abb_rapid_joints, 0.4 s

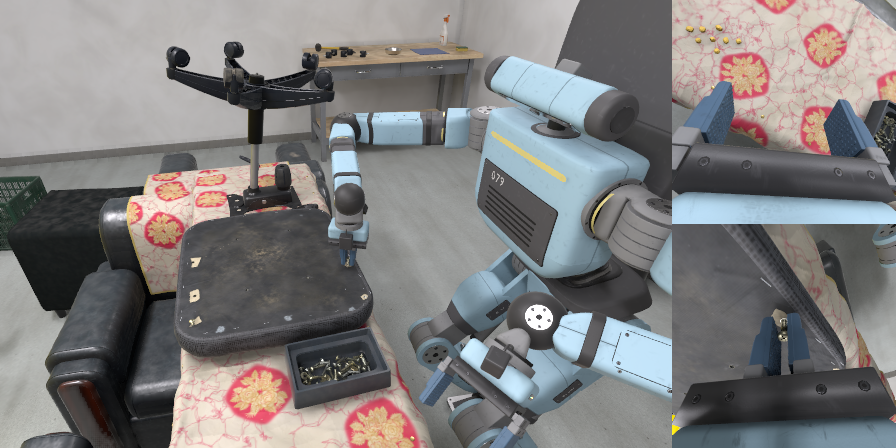R joints 85 28 -93 108 -95 86 -166, 519 -78 96, 0 0 -100, -91 42 0, 11. L joints 94 86 -93 132 -137 75 75, 514 482 227, 70 30 -64, 39 -92 0, 94. Torso joints 274. Camera 748 767 753, -19 -82 -54, -97 23 0
T_ROB_R: MoveAbsJ [85.3,28.3,-93.1,107.7,-95.5,86.1,-165.5], vmax, fine, tool0;
T_ROB_R: g_MoveTo 11.1;
T_ROB_L: MoveAbsJ [94.0,86.1,-92.6,131.8,-136.8,74.6,75.3], vmax, fine, tool0;
T_ROB_L: g_MoveTo 93.8;
Set_torso [274.1];

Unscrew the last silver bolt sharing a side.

T_ROB_R: MoveAbsJ [84.7,28.4,-92.4,107.6,-95.8,86.6,-149.2], vmax, fine, tool0;
T_ROB_R: g_MoveTo 21.1;
T_ROB_L: g_MoveTo 94.0;
